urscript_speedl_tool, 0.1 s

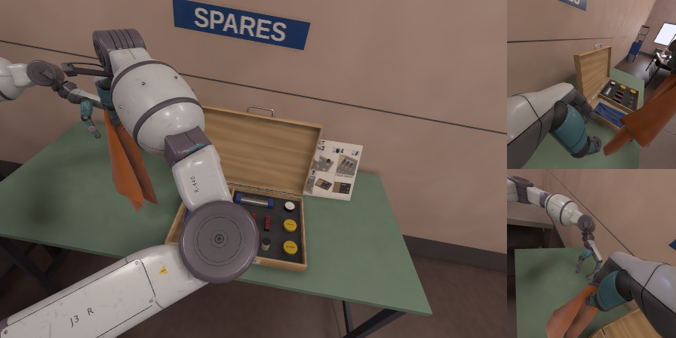R -352 412 612, -7 100 -4, -56 -1 83, 0, tips 20 51 154, 30 63 155, 8 61 154. L -471 565 744, 34 76 -56, -79 -10 -61, 40, tips 21 -28 153, 30 -88 154, 6 -88 155. Base. Camera 928, 9 67 74, 99 -13 0

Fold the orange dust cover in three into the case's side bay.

speedl(in_tool([0.007, -0.004, -0.004, 0.04, 0.04, -0.37]), a=5) # right
rq_move(254) # right
set_thumb([0.000, 0.000, 0.000]) # right
set_index([0.000, 0.000, 0.000]) # right
set_middle([0.000, 0.000, 0.000]) # right
speedl(in_tool([0.026, -0.020, 0.056, -0.22, 0.23, 0.41]), a=5) # left
rq_move(168) # left
set_thumb([0.000, 0.000, 0.000]) # left
set_index([0.000, 0.000, 0.000]) # left
set_middle([0.000, 0.000, 0.000]) # left
set_base([0.000, 0.000, 0.00])
